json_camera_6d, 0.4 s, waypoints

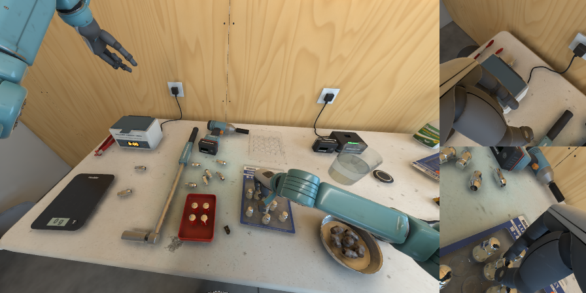R 143 163 536, 1 71 70, -24 -68 70, 4, tips 15 32 124, 16 58 126, 7 45 63. L -294 -265 479, 62 40 67, 75 -7 -65, 17, tips 15 -25 124, 15 -70 126, 6 -44 74. Base. Head 6 43. Camera 533, 0 -73 -68
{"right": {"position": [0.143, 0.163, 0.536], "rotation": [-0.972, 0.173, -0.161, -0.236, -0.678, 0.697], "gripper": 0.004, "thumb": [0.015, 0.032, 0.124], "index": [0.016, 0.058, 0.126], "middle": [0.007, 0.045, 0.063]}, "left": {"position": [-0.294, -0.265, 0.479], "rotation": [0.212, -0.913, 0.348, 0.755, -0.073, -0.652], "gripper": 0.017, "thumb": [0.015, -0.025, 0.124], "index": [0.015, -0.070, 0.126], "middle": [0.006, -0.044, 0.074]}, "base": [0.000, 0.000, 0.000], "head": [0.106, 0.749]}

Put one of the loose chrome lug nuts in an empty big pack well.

{"right": {"position": [0.142, 0.163, 0.536], "rotation": [-0.972, 0.172, -0.161, -0.235, -0.678, 0.696], "gripper": 0.007, "thumb": [0.015, 0.030, 0.124], "index": [0.016, 0.060, 0.126], "middle": [0.007, 0.045, 0.063]}, "left": {"position": [-0.306, -0.201, 0.490], "rotation": [0.396, -0.845, 0.361, 0.737, 0.058, -0.674], "gripper": 0.020, "thumb": [0.015, -0.023, 0.124], "index": [0.015, -0.072, 0.125], "middle": [0.006, -0.044, 0.075]}, "base": [0.000, 0.000, 0.000], "head": [0.107, 0.750]}
